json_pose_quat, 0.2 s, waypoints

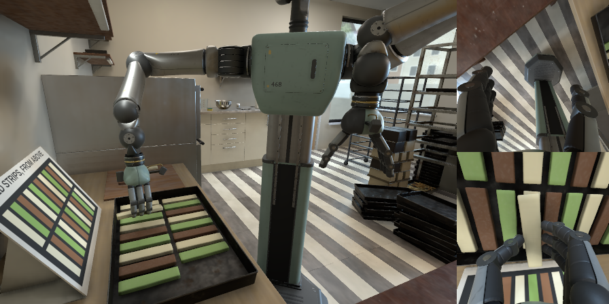R 411 -446 76, 10 9 -99, 70 70 13, 28, tips 0 -23 145, 23 22 146, 0 22 146, -23 22 146. L 360 174 276, 0 0 -100, 0 -100 0, 126, tips 0 76 145, 23 -74 147, 0 -74 147, -23 -74 147. Base. Camera 1014 14 472, -93 -25 -27, -27 96 2
{"right": {"position": [0.411, -0.446, 0.076], "rotation": [0.028, 0.381, 0.922, 0.061], "gripper": 0.028, "thumb": [0.000, -0.023, 0.145], "index": [0.023, 0.022, 0.146], "middle": [0.000, 0.022, 0.146], "ring": [-0.023, 0.022, 0.146]}, "left": {"position": [0.360, 0.174, 0.276], "rotation": [0.001, -1.000, 0.000, 0.001], "gripper": 0.126, "thumb": [0.000, 0.076, 0.145], "index": [0.023, -0.074, 0.147], "middle": [0.000, -0.074, 0.147], "ring": [-0.023, -0.074, 0.147]}, "base": [0.000, 0.000, 0.000]}

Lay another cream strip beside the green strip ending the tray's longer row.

{"right": {"position": [0.452, -0.412, 0.076], "rotation": [0.032, 0.393, 0.916, 0.069], "gripper": 0.013, "thumb": [0.000, -0.021, 0.143], "index": [0.023, 0.021, 0.147], "middle": [0.000, 0.020, 0.146], "ring": [-0.023, 0.020, 0.146]}, "left": {"rotation": [0.001, -1.000, 0.000, 0.002]}}
